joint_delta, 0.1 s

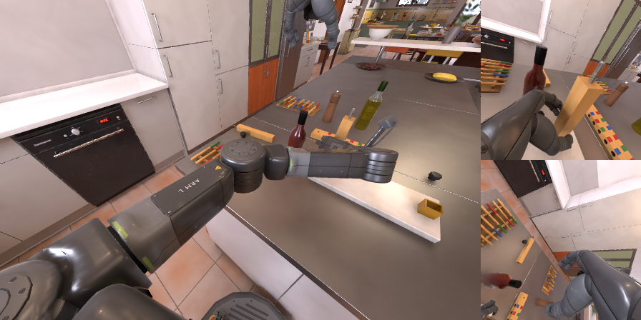R joints 131 5 -86 58 93 -73 -16, 571 40 447, 51 -26 -82, 46 89 1, 76, tips 15 1 124, 24 92 126, 6 92 125, -10 40 66, -21 39 59. L joints 86 -14 -89 57 21 -93 160, 646 -120 134, 77 -29 -58, -35 -94 0, 46, tips 15 -16 124, 24 -77 125, 6 -77 125, -10 -40 66, -22 -39 60. Torso joints 281. Base. Head 21 40. Camera 98 29 497, 68 28 -68, 36 -93 -2

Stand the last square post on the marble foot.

R500500500500500500500499t501501500i500500500m500500500r500500500l500500500 L509528510577505448502501t500500500i500500500m500500500r500500500l500500500 B500500500
